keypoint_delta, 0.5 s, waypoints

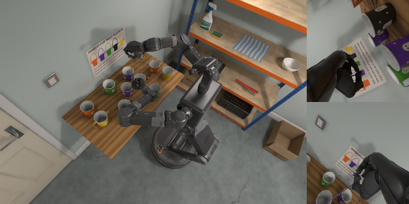R -102 819 842, -28 95 14, -85 -31 42, 0, tips 18 35 107, 19 55 109, 6 46 62, -10 43 56, -22 41 51. L -101 1131 860, -95 19 25, -26 0 -97, 0, tips 18 -35 106, 19 -56 108, 7 -44 64, -10 -41 58, -22 -41 52. Base. Camera 2143, 6 85 52, 100 -7 0

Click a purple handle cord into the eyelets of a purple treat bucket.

R513559529499499497506503491t501508495i501492495m500500500r500500500l500500501 L495478464504520497504519497t501492496i501506497m500499499r499498498l500500499 B500500500
